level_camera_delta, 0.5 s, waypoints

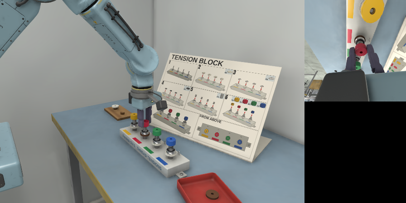R -31 335 736, 0 100 0, 61 0 79, 25. Camera 427, 0 34 94, 100 0 0

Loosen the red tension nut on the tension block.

R504500498500457500510
